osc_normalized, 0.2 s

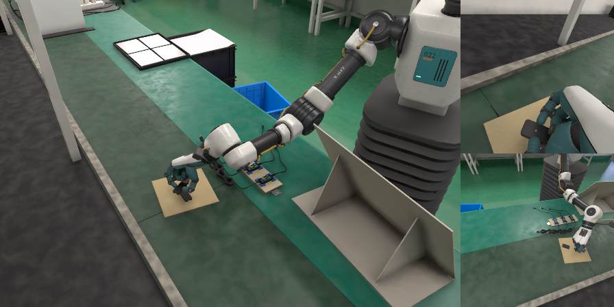R 611 -522 40, 36 0 -93, 9 -100 3, 10, tips 18 29 107, 18 63 108, 7 44 65, -10 40 59, -22 40 53. Base. Camera 1199 62 810, -65 -44 -61, -56 83 -1

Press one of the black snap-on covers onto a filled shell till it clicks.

[-0.255, 0.025, 0.094, -0.006, 0.003, -0.113, 1.00, 0.000, 0.000, 0.000, 0.000, 0.000, 0.000, 0.000, 0.000, 0.000, 0.000, 0.000, 0.000, 0.000, 0.000, 0.000, 0.000, 0.000, 0.000]
